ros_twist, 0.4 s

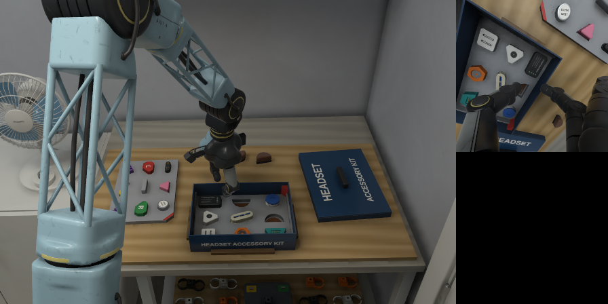R 589 -308 113, 10 2 -99, 97 23 10, 36, tips 0 -32 175, 30 123 159, 0 27 178, -30 123 158. Base. Camera -302 -151 943, 77 -15 -63, -22 -98 -3

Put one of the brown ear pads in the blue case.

twist: {linear: {x: 0.184, y: -0.180, z: -0.008}, angular: {x: 0.00, y: 0.01, z: -0.27}}
gripper: {position: 0.037}
thumb: {thumb_x: 0.000, thumb_y: 0.000, thumb_z: 0.000}
index: {index_x: 0.000, index_y: 0.000, index_z: 0.000}
middle: {middle_x: 0.000, middle_y: 0.005, middle_z: 0.000}
ring: {ring_x: 0.000, ring_y: 0.000, ring_z: 0.000}
cmd_vel: {linear: {x: 0.000, y: 0.000}, angular: {z: 0.000}}
